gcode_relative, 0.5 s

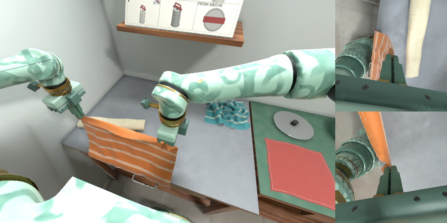R 333 78 991, -3 0 -100, 100 0 -3, 2. L 331 449 988, -4 -1 -100, 100 -1 -4, 2. Base. Head 18 50. Camera 132 24 1390, 61 20 -77, 31 -95 0

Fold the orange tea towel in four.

T1 G91 G1 X45.2 Y-0.2 Z-47.9 A0.0 B-0.9 C0.0 S4.6
T2 G91 G1 X45.8 Y-0.6 Z-46.7 A-0.2 B-0.6 C0.0 S0.0
